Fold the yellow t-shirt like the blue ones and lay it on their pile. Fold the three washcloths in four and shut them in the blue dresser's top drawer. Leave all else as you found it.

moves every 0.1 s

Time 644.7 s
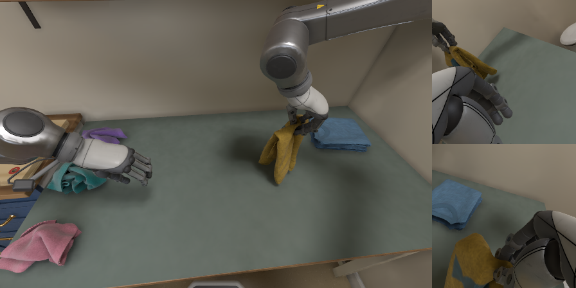C546 R556581347494596526598510485000t519550631i527561636m506560635r488557629e603499307 L446603315515597517401515501035t514475634i525424636m506424636r489423632e352521261 E500546

R522501523506489498500t503529484
R517501518505491499500t503529484
R509500508t503529484
R503500501501499500500t503529483
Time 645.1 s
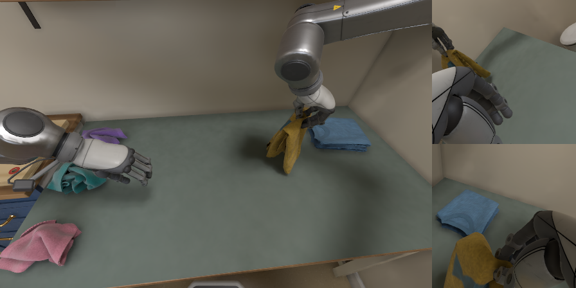C546 R561581354493595530599509496000t519550631i527561636m506561635r488557629e608499304 L446603315515597517401515501035t514475634i525424636m506424636r489423632e352521261 E500546

Rt503529483
Rt503529483
Rt503529483
Rt503529483
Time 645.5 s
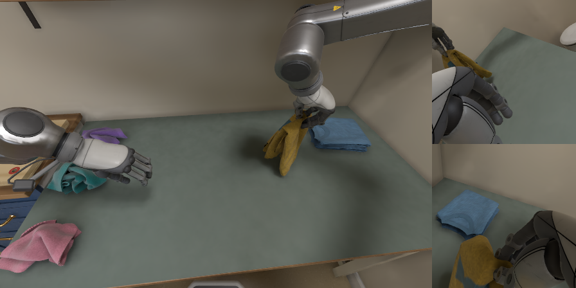C546 R562581354493595530600509496000t519550631i527561636m506560635r488557629e609500304 L446603315515597517401515501035t514475634i525424636m506424636r489423632e353521261 E500546

R500499499t503529483
Rt503529484
Rt503529484
Rt503529483
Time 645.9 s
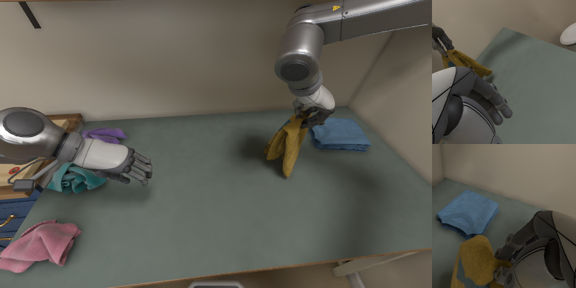C546 R561581354493595530600509496000t519550631i527561636m506561635r488557629e609499304 L446603315515597517401515501035t514475634i525424636m506424636r489423632e353521261 E500546

Rt503529483
Rt503529483
Rt503529483
Rt503529483
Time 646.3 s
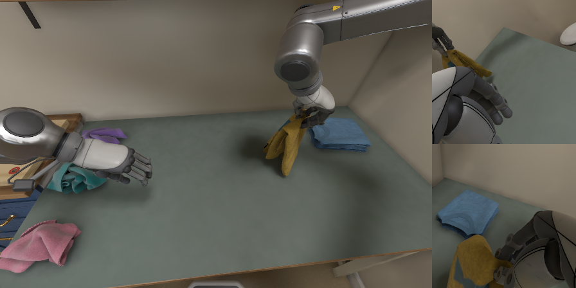C546 R561581354493595530600509496000t519550631i527561636m506560635r488557629e609499304 L446603315515597517401515501035t514475634i525424636m506424636r489423632e352521261 E500546

Rt503529483
Rt503529483
Rt503529483
Rt503529483
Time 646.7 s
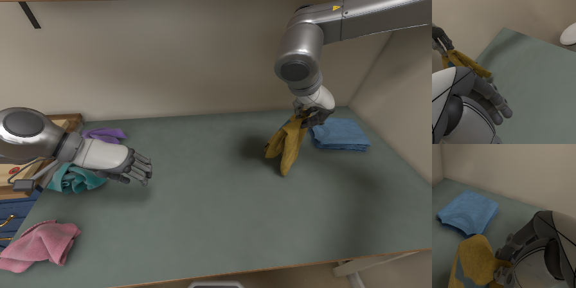C546 R561581354493595530600509496000t519550631i527561636m506560635r488557629e609499304 L446603315515597517401515501035t514475634i525424636m506424636r489423632e352521261 E500546

Rt503529483
Rt503529483
Rt503529483
Rt503529483
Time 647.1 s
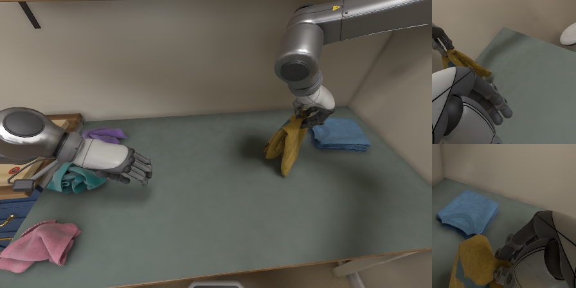C546 R561581354493595530600509496000t519550631i527561636m506560635r488557629e609499304 L446603315515597517401515501035t514475634i525424636m506424636r489423632e352521261 E500546

Rt503529483
Rt503529483
Rt503529483
Rt503529483
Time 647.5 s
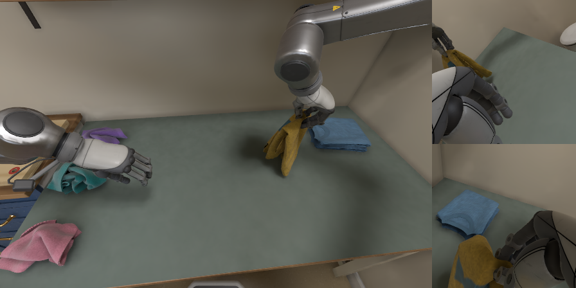C546 R561581354493595530600509496000t519550631i527561636m506560635r488557629e609499304 L446603315515597517401515501035t514475634i525424636m506424636r489423632e352521261 E500546

Rt503529483
Rt503529483
Rt503529483
Rt503529483
Rt503529483
Rt503529483
Rt503529483
Rt503529483
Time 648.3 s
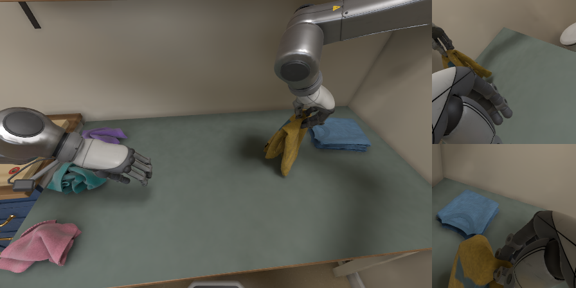C546 R561581354493595530600509496000t519550631i527561636m506560635r488557629e609499304 L446603315515597517401515501035t514475634i525424636m506424636r489423632e352521261 E500546

R501499505500500499500t503529483
R503498518500501496500t503529483
R504497528501501494500t503529483
R504497531501501493500t503529483
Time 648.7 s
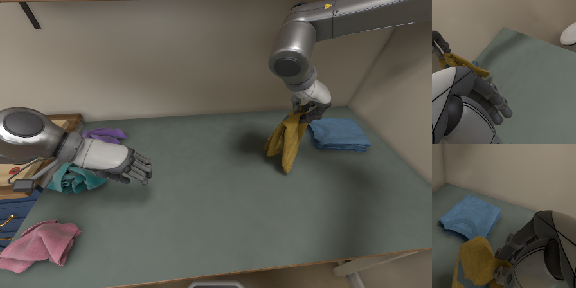C546 R562581361498595530600504495000t519550631i527561636m506560635r488557629e605500307 L446603315515597517401515501035t514475634i525424636m506424636r489423632e352521262 E500546

R504497529501502493500t503529483
R505497527501502493500t503529483
R505497526502502493500t503529484
R505498524502501493500t503529484e480503512
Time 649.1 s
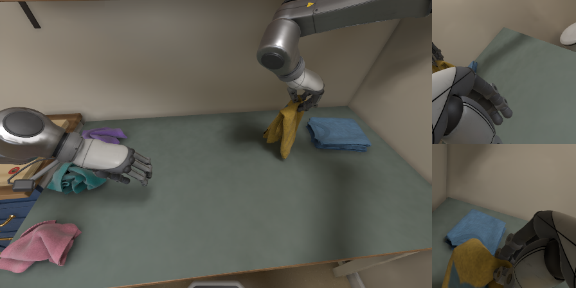C546 R565580373508595531599494492000t519550631i527561636m506561636r488557629e597502313 L446603315515597517401515501035t514475634i525424636m506424636r489423632e353521261 E500546

R505499523501501494500t503529484e480503511
R506499521501501495500t503529484
R509500519501501496500t503529483
R513500517t503529483
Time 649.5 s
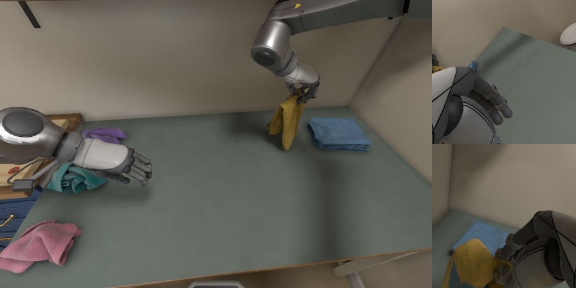C546 R567580383516594531599486490000t519550632i527561636m506561636r488557629e591503316 L446602314515597517401515501035t514475634i525424636m506424636r489423632e353521261 E500546

R519501516502500499500t503529484
R525501516t503529484
R530502515t503529484
R533503513t503529483
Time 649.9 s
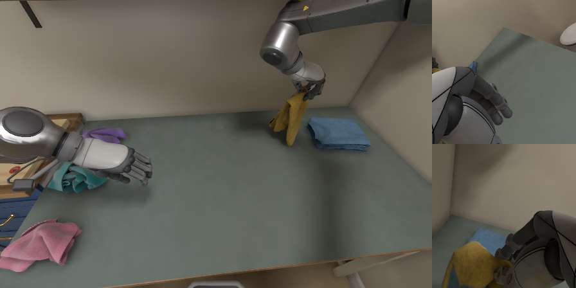C546 R577581390517593531598485490000t519550632i527561636m506561636r488557629e595506317 L446602315515597517401515501035t514475634i525424636m506424636r489423632e353521262 E500546

R502500499500500500500t503529483
Rt503529483
R501500499t503529484
Rt503529484
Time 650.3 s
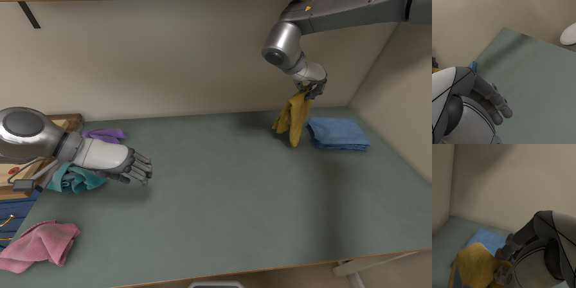C546 R576582390517593531598485490000t519550632i527561636m506561636r488557629e594506317 L446602315515597517401515501035t514475634i525424636m506424636r489423632e352521261 E500546

Rt503529484
Rt503529483
Rt503529483
Rt503529483
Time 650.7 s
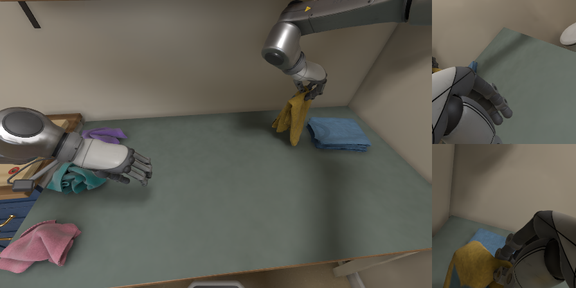C546 R576582389517593531598485490000t519550632i527561636m506561636r488557629e594506317 L446602314515597517401515501035t514475634i525424636m506424636r489423632e353521261 E500546

Rt503529484
Rt503529484
Rt503529483
Rt503529483
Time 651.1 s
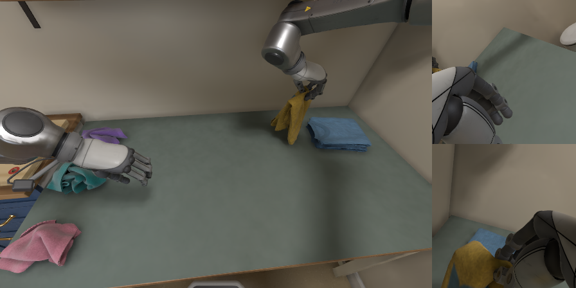C546 R576582389517593531598485490000t519550632i527561636m506561636r488557629e594506316 L446602314515597517401515501035t514475634i525424636m506424636r489423632e352521261 E500546

Rt503529483
Rt503529484
Rt503529484
Rt503529483
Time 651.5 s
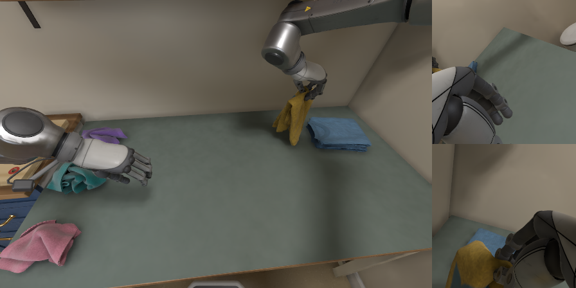C546 R576582389517593531598485490000t519550632i527561636m506561636r488557629e594506316 L446602314515597517401515501035t514475634i525424636m506424636r489423632e352521261 E500546

Rt503529483
Rt503529483
Rt503529484
Rt503529484
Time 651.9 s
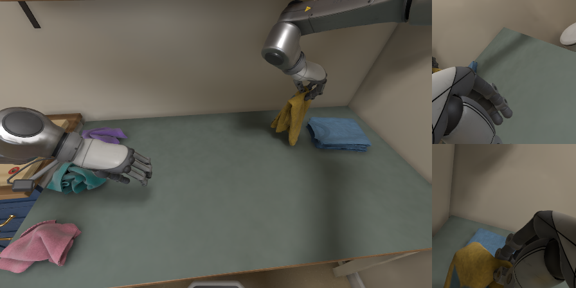C546 R576582389517593531598485490000t519550632i527561636m506561636r488557629e594506316 L446602314515597517401515501035t514475634i525424636m506424636r489423632e352521261 E500546

Rt503529483
Rt503529483
Rt503529483
Rt503529484
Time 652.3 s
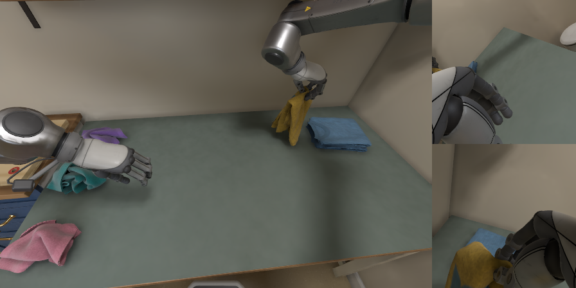C546 R576582389517593531598485490000t519550632i527561636m506561636r488557629e594506316 L446602314515597517401515501035t514475634i525424636m506424636r489423632e352521261 E500546

Rt503529484
Rt503529483
Rt503529483
Rt503529483
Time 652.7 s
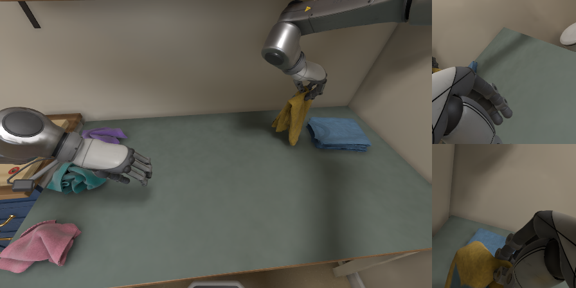C546 R576582389517593531598485490000t519550632i527561636m506561636r488557629e594506316 L446602314515597517401515501035t514475634i525424636m506424636r489423632e352521261 E500546

Rt503529484
Rt503529484
Rt503529483
Rt503529483
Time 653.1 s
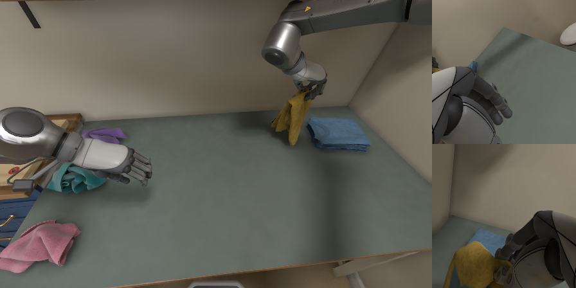C546 R576582389517593531598485490000t519550632i527561636m506561636r488557629e594506316 L446602314515597517401515501035t514475634i525424636m506424636r489423632e352521261 E500546

Rt503529483
Rt503529484
Rt503529484
Rt503529483
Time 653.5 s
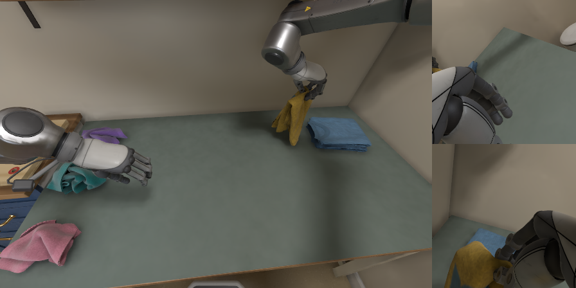C546 R576582389517593531598485490000t519550632i527561636m506561636r488557629e594506316 L446602314515597517401515501035t514475634i525424636m506424636r489423632e352521261 E500546

Rt503529483
Rt503529483
Rt503529484
Rt503529484
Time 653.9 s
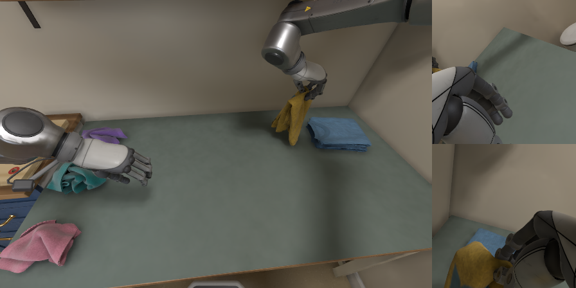C546 R576582389517593531598485490000t519550632i527561636m506561636r488557629e594506316 L446602314515597517401515501035t514475634i525424636m506424636r489423632e352521261 E500546

R503500498500501498500t503529483
R505502497501502495500t503529483
R507503497501502493500t503529483
R507504497500503492500t503529484
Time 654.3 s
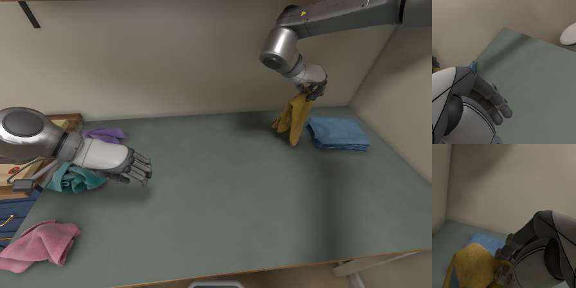C546 R578583389524592532597479488000t519550632i527561636m506561636r488557629e592506317 L446602314515597517401515501035t514475634i525424636m506424636r489423632e352521261 E500546

R507504497500503492500t503529484
R507503497501502493500t503529483
R506501498501502495500t503530483
Rt503530483
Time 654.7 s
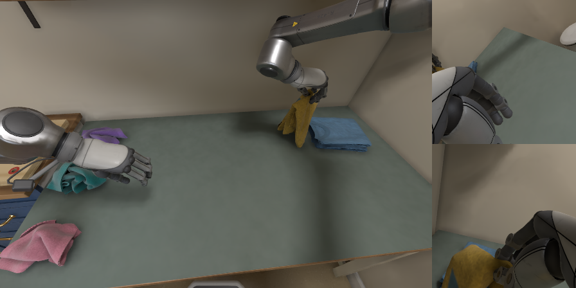C546 R581584388534589531594470484000t519550632i527561636m506561636r488557629e589507319 L446602314515597517401515501035t514475634i525424636m506424636r489423632e353521261 E500546

Rt503530483
Rt503530483
Rt503530483
Rt503530483e502506502
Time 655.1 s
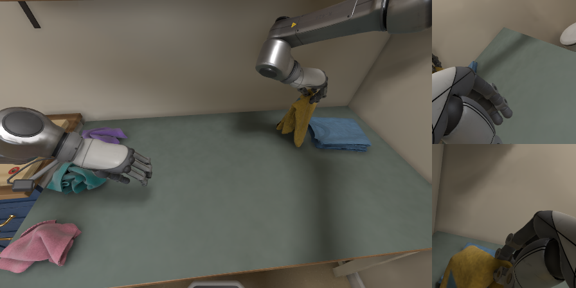C546 R581584388534589531594470484000t519550632i527561636m506561636r488557629e589508320 L446602314515597517401515501035t514475634i525424636m506424636r489423632e353521261 E500546

R501500498t503530483e510515503
Rt503530483e517524503
Rt503530483e517528504
Rt503530483e516528503
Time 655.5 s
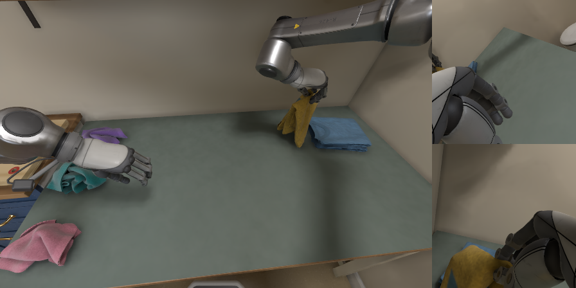C546 R581584388534589531594470484000t519550632i527561636m506561636r488557629e595515320 L446602314515597517401515501035t514475634i525424636m506424636r489423632e352521261 E500546

Rt503530483e514529503
R501499499t503530483e510525503
Rt503530483e505515502
Rt503530483
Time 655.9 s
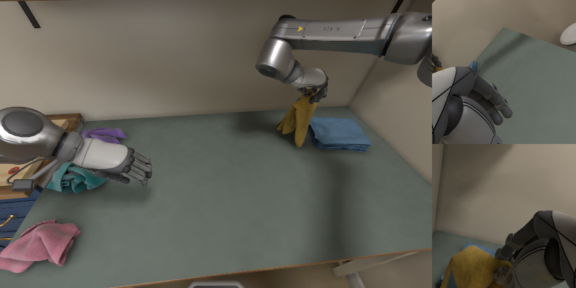C546 R581584388534589530594470483000t519550632i527561636m506561636r488557629e600524321 L446602314515597517401515501035t514475634i525424636m506424636r489423632e352521261 E500546

Rt503530483
Rt503530483
Rt503530483
Rt503530483
Rt503530483
Rt503530483
R507493501501501497500t503530483
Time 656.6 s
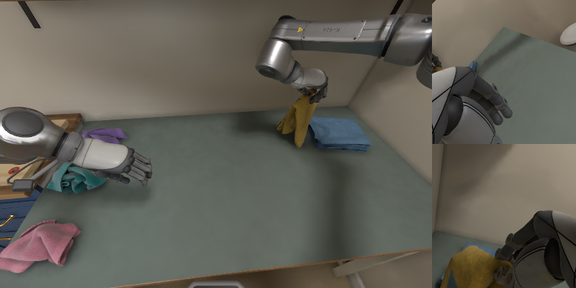C546 R581584388534589531594470484000t519550632i527561636m506561636r488557629e600525321 L446602314515597517401515501035t514475634i525424636m506424636r489423632e352521261 E500546

R515486503501502493500t503530483e493489500
R520484504501503491500t503530483e491485500
R520486503501504491500t503530483e491489501
R521488503502504491500t503530483e492492501
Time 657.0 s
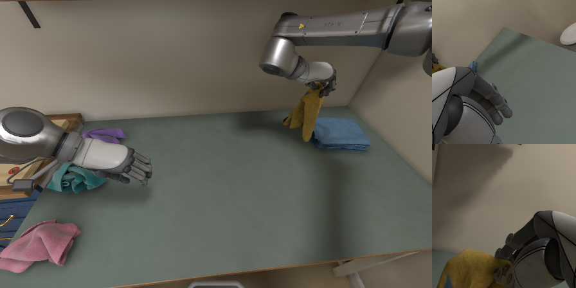C546 R589578390545584530589460479000t519550632i527561636m506561636r488557629e598519320 L446602314515597517401515501035t514475634i525424636m506424636r489423632e353521261 E500546

R521491503502503491500t503530483e493494501
R522494503501503492500t503530483e492494502
R523496503501503493500t503530483e492494502
R524499502t503530483e498493498
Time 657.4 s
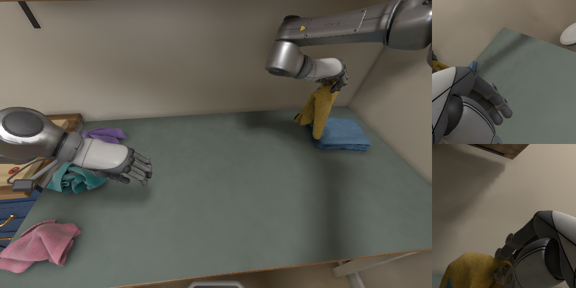C546 R598576392556577529583450474000t519550632i527561636m506561636r488557629e595516320 L446602314515597517401515501035t514475634i525424636m506424636r489423632e352521261 E500546

R525501501501499501500t503530483e504492495
R527502501500498503500t503530483e508492493
R527503501500498504500t503530483e509493493
R526505500501499504500t503530483e510497494
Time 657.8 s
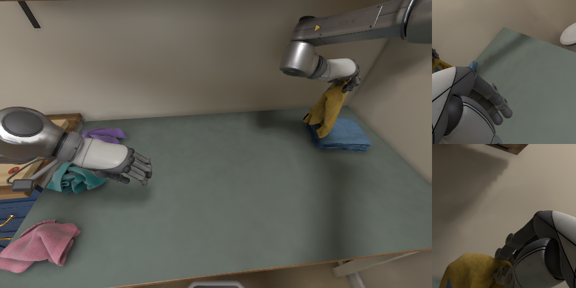C546 R609577393553579530584452476000t519550632i527561636m506561636r488557629e599512317 L446602314515597517401515501035t514475634i525424636m506424636r489423632e352521261 E500546

R524506500501499504500t503530483
R522506500500497505500t503530483
R521506499500496507500t503530483
R520507498500496509500t503530483
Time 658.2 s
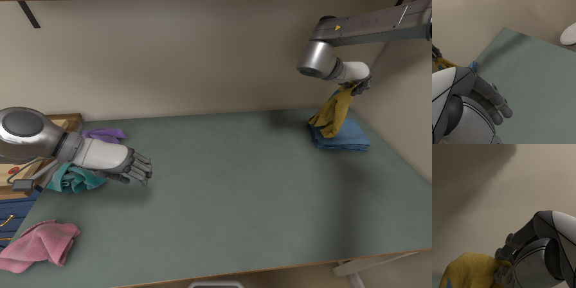C546 R618580393546583532589459478000t519550632i527561636m506561636r488557629e606512313 L446602314515597517401515501035t514475634i525424636m506424636r489423632e352521261 E500546

R519509498499497510500t503530483
R518510499499496510500t503530483
R518511500500496510500t503530483e521510488
R517512499500496510500t503530483e520511489
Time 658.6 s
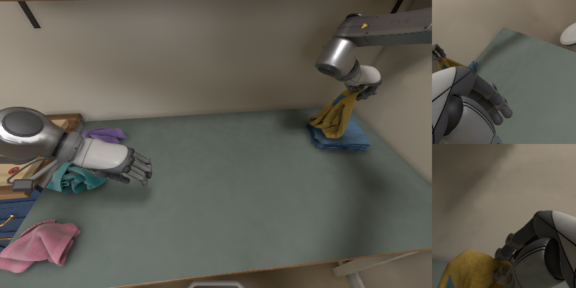C546 R626585394532589533595472484000t519550632i527561636m506561636r488557629e615514307 L446602314515597517401515501035t514475634i525424636m506424636r489423632e352521261 E500546

R516514498500496509500t503530483
R515515498500496509500t503530483
R514515498499496510500t503529483
R512516498499496510500t503529483
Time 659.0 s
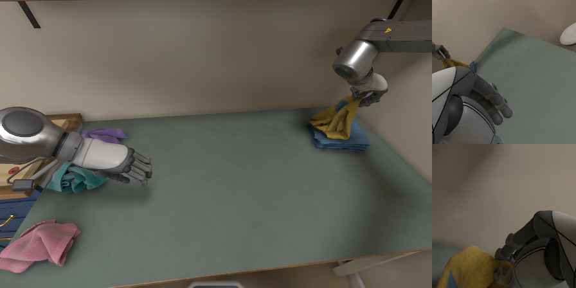C546 R631592393517593534598486489000t519550632i527561636m506561636r488557629e622518302 L446602315515597517401515501035t514475634i525424636m506424636r489423632e352521261 E500546

R511517498500496509500t503529483
R508512498500497507500t503529484
Rt503529484
Rt503529484
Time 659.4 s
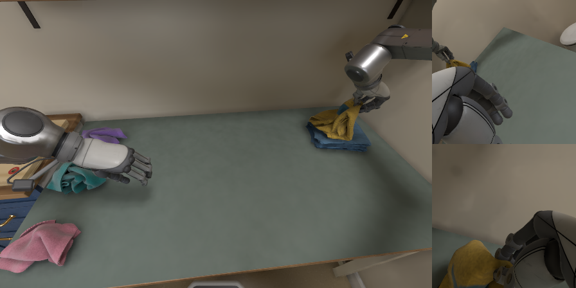C546 R634597393507594534600495493000t519550632i527561636m506561636r488557629e626520299 L446602315515597517401515501035t514475634i525424636m506424636r489423632e352521261 E500546

Rt503529483
Rt503529483
Rt503529483
Rt503529484
R499499499t503529484
Rt503529484
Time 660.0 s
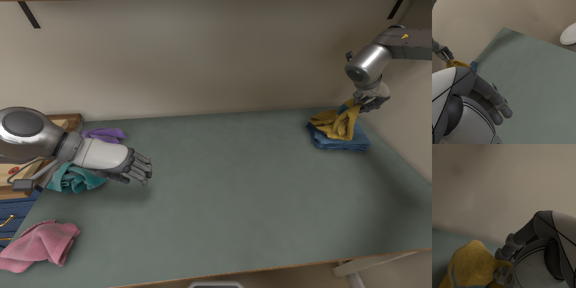C546 R634597393507594534600495493000t519550632i527561636m506561636r488557629e626520299 L446602315515597517401515501035t514475634i525424636m506424636r489423632e352521261 E500546

Rt503529483
Rt503529483
Rt503529483
R502501498500500501500t503529484
R508505497500499503500t503529484
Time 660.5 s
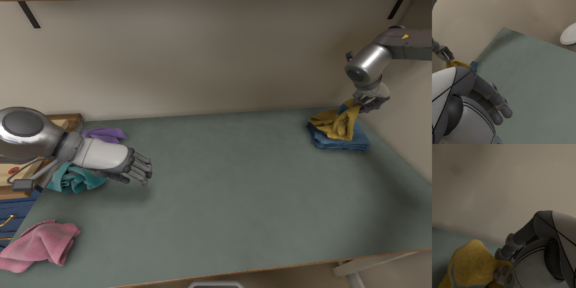C546 R634598393506594534600496493000t519550632i527561636m506561636r488557629e626521299 L446602315515597517401515501035t514475634i525424636m506424636r489423632e352521261 E500546

R514509497500498505500t503529484
R517510496500498506500t503529483
R517510496500498506500t503529483
R516510497500498506500t503529484
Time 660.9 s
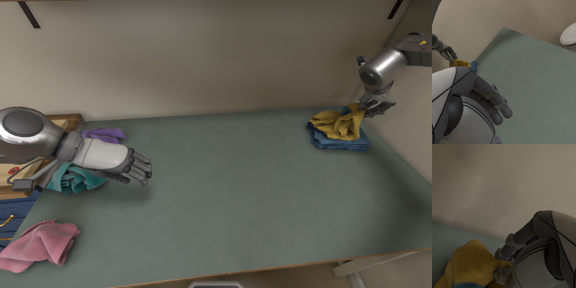C546 R641603392497594533600505496000t519550632i527561636m506561636r488557629e630523296 L446602315515597517401515501035t514475634i525424636m506424636r489423632e352521261 E500546

R515511497500498506500t503529484
R514511497500498506500t503529484
R515511497500498505500t503529484
R514511497500498506500t503529483
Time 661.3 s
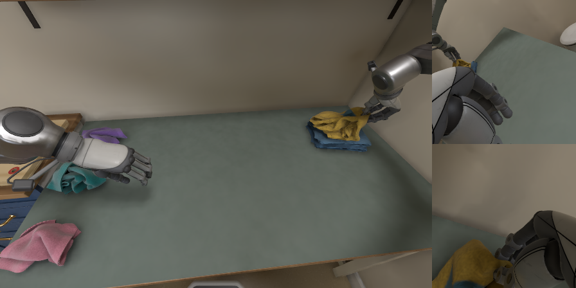C546 R646607391489594532599512499000t519550632i527561636m506561636r488557629e634527293 L446602315515597517401515501035t514475634i525424636m506424636r489423632e352521261 E500546

R514512497500498507500t503529483
R514513497500498507500t503529484
R514512497500498507500t503529484
R513512497500498507500t503529484
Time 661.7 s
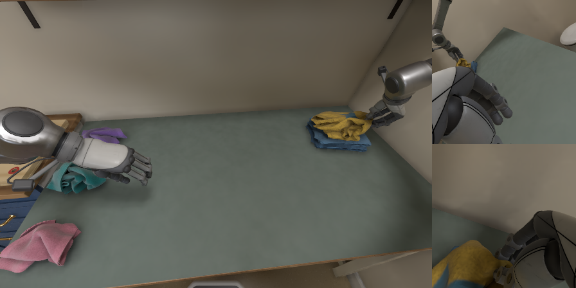C546 R652614390477592531597523502000t519550632i527561636m506561636r488557629e636532291 L446602315515597517401515501035t514475634i525424636m506424636r489423632e352521261 E500546

R513513498500498507500t503529484
R513514498500497507500t503529484
R511512498500498506500t503529483
R505506499t503529483
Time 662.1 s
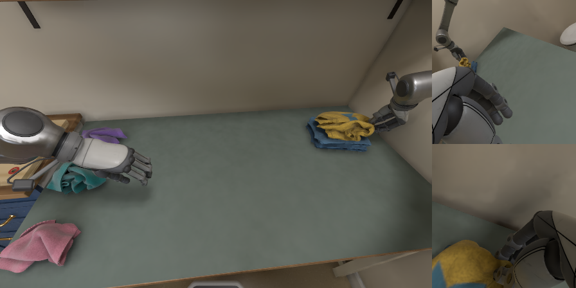C546 R657619390468590530594532504000t519550632i527561636m506561636r488557629e637539291 L446602315515597517401515501035t514475634i525424636m506424636r489423632e352521261 E500546

Rt503529484
R499498499t503529484
Rt503529484
Rt503529483
Rt503529483
Rt503529484
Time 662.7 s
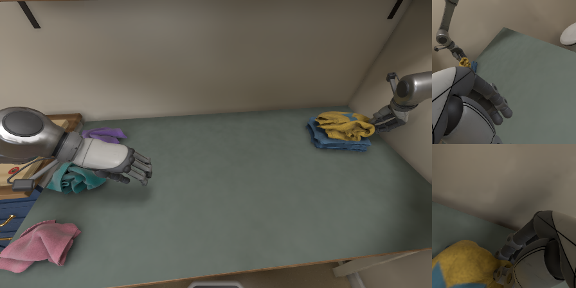C546 R657619390468590530595532504000t519550632i527561636m506561636r488557629e638539291 L446602315515597517401515501035t514475634i525424636m506424636r489423632e352521261 E500546

Rt503529484
Rt503529484
Rt503529483
Rt503529483
Rt503529484
Rt503529484
Rt503529484
Rt503529483
Rt503529483
R498499498t503529484
R495501498500499501500t503529484
R492502498t503529484
R491503498t503529483
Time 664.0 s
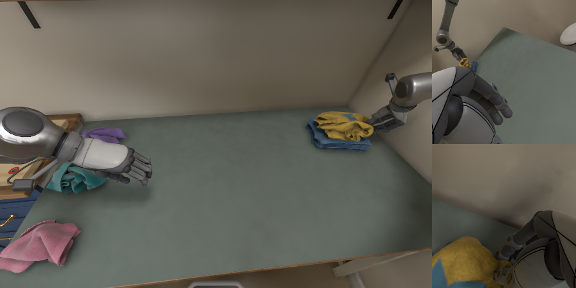C546 R655620390467590530594533505000t519550632i527561636m506561636r488557629e638539290 L446602315515597517401515501035t514475634i525424636m506424636r489423632e352521261 E500546

R492502497t503529483
Rt503529484
Rt503529484
Rt503529484
Rt503529483
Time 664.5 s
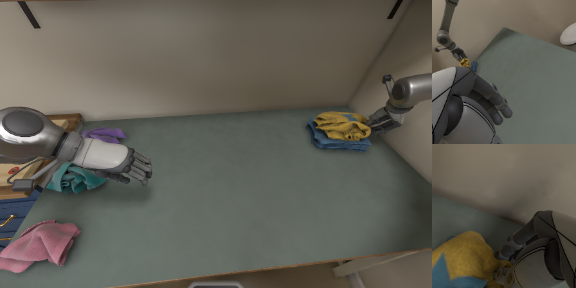C546 R654621389467590530594533505000t519550632i527561636m506561636r488557629e638539290 L446602315515597517401515501035t514475634i525424636m506424636r489423632e352521261 E500546

Rt503529483
R499499499t503529484
Rt503529484
R498499500t503529484
Rt503529483
Rt503529483
Rt503529484
Rt503529484
Rt503529484
Rt502521489i494481491m500491495r500501501
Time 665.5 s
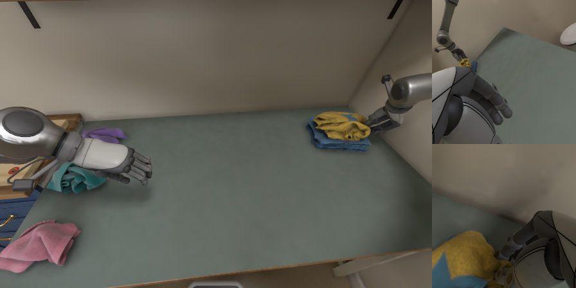C546 R653621390467590530594533505000t519550632i527561636m506561636r488557629e638539290 L446602315515597517401515501035t514475634i525424636m506424636r489423632e352521261 E500546

Rt499503498i496493496m500498498r500506502
Rt498488502i498502498m500504499r500509502
Rt497485503i500502499m500505500
Rt497485503i500503500
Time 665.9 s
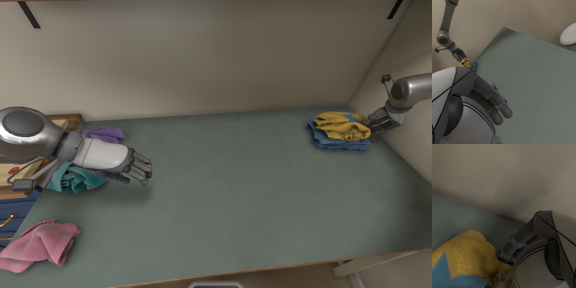C546 R653621390467590530594533505007t517541633i524563635m506564635r488565631e638539290 L446602315515597517401515501035t514475634i525424636m506424636r489423632e352521261 E500546

Rt499492501i500502500
Rt499495500i500504500m500503500r500504500
Rt499496500i500505500m500505500r500506500
hold
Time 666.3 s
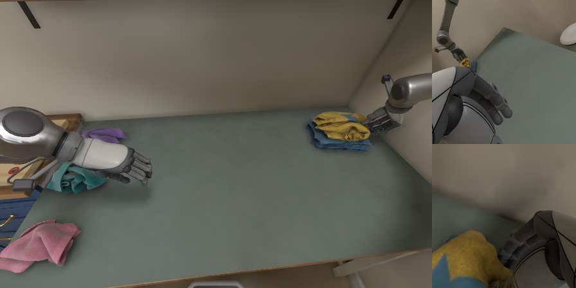C546 R653621390467590530594533505020t516532634i525568635m507568635r488569631e638539290 L446602315515597517401515501035t514475634i525424636m506424636r489423632e352521261 E500546

Rt500498500
hold
Ri500501500m500501500
Rt499497500i500503500m500503500r500503500
hold
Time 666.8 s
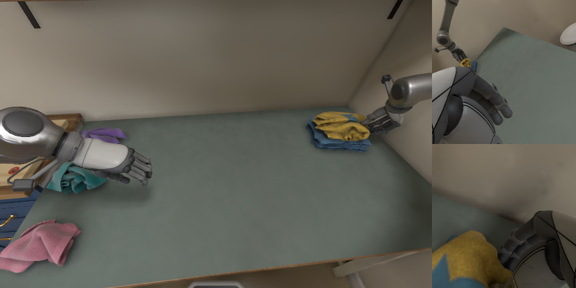C546 R653621390467590530594533505027t515530634i525572635m507572635r488573631e638539290 L446602315515597517401515501035t514475634i525424636m506424636r489423632e352521261 E500546

hold
hold
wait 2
R509490498
R518481497500500499500
